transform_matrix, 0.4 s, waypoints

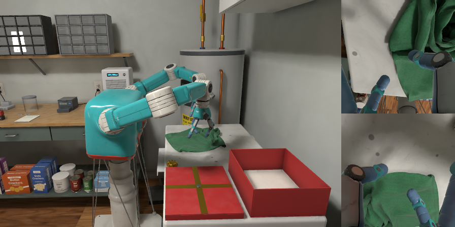R 452 -226 132, 0 0 -100, -74 68 0, 42, tips 0 -28 123, 96 0 109, 0 27 123, -96 0 108. L 484 129 117, 1 0 -100, 80 -60 1, 41, tips 0 28 123, 96 0 108, 0 -27 123, -96 0 108. Base. Camera 306 -1214 529, 0 96 -29, 100 -1 -2
right matrix: -0.678 -0.735 0.000 0.452 -0.735 0.678 0.000 -0.226 0.000 0.000 -1.000 0.132; gripper: 0.042; thumb: 0.000 -0.028 0.123; index: 0.096 0.000 0.109; middle: 0.000 0.027 0.123; ring: -0.096 0.000 0.108
left matrix: 0.598 0.801 0.008 0.484 0.801 -0.598 -0.003 0.129 0.002 0.008 -1.000 0.117; gripper: 0.041; thumb: 0.000 0.028 0.123; index: 0.096 0.000 0.108; middle: 0.000 -0.027 0.123; ring: -0.096 0.000 0.108
base: 0.000 0.000 0.000

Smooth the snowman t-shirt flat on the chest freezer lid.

right matrix: -0.338 -0.941 0.001 0.464 -0.941 0.338 0.004 -0.186 -0.004 0.000 -1.000 0.106; thumb: 0.000 -0.027 0.122
left matrix: 0.187 0.982 0.005 0.450 0.982 -0.187 -0.009 0.119 -0.007 0.006 -1.000 0.095; thumb: 0.000 0.027 0.123
